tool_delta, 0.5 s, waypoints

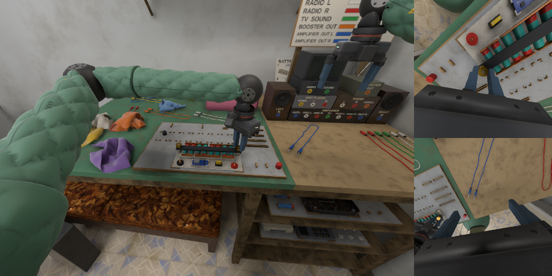R 435 145 500, 0 100 0, 98 0 -21, 110. L 119 352 451, 0 100 0, -59 0 80, 22. Base. Camera 1232, 0 57 82, 100 0 0

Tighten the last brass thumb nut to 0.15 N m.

R500500500 L500500500500500546513 B500500500
